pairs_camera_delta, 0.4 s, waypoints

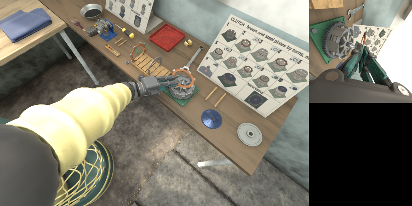R 81 -101 667, 89 -26 38, 22 -48 -85, 3. Base. Camera 691, -2 -42 -91

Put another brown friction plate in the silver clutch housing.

position x=+6 y=+9 z=+15 rotation rx=-1.4 ry=+1.4 rz=-1.1 grip=-3 | base forward=+0 left=+0 turn_left=+0.0
